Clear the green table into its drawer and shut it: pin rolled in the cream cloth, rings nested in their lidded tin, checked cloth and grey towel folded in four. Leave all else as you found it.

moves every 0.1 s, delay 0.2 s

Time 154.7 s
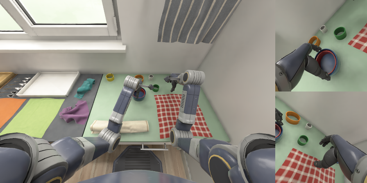C553 R559622355500600507501493600065t514507624i524587626m506587626r490540566l478539560e555627273 L503639357500600500478500402096t515512623i524396625m506394625r490459558l478459553e465626271 E500553

Ll500500503
Lr500500502l500500502
Lr500500502
Lr500500502
Lr500500502l501500501
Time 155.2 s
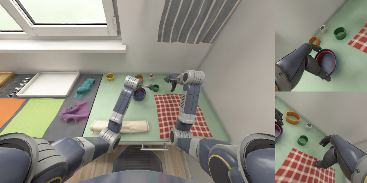C553 R559622355500600507501493600065t514507624i524587626m506587626r490540566l478539560e555627273 L503639357500600500478500402096t515513623i524394624m506394625r490460564l478460558e465626271 E500553

L499499499r500500502
L499494500
L500487501501500500500l500501501
L500485503
L500486506
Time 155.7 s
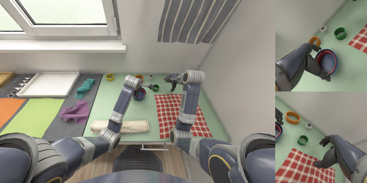C553 R559622355500600507501493600065t514507624i524587626m506587626r490540566l478539560e555627273 L503638357500600500478500402096t515513623i524394624m506394625r490460566l479460559e465626272 E500553

L500489515
L500493523500501500500e510488518
L500495529500502500500
L501496531
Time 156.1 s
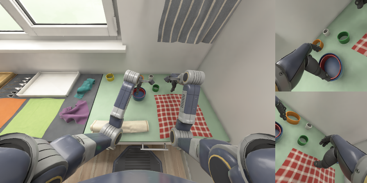C553 R559622355500600507501493600065t514507624i524587626m506587626r490540566l478539560e555627273 L503632364500600500478500402096t515513623i524394624m506394625r490460566l478461559e469621278 E500553

L500496532501501500500
L500496532501501500500
L500497532501502500500
L500498532
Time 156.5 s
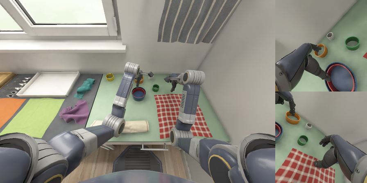C553 R559622355500600507501493600065t514507624i524587626m506587626r490540566l478539560e555627273 L504631378499600500476500403096t515513623i524394624m506394625r490460566l478461559e471614288 E500553

L500500528
L499502524501501499500
L499507520
L499510517
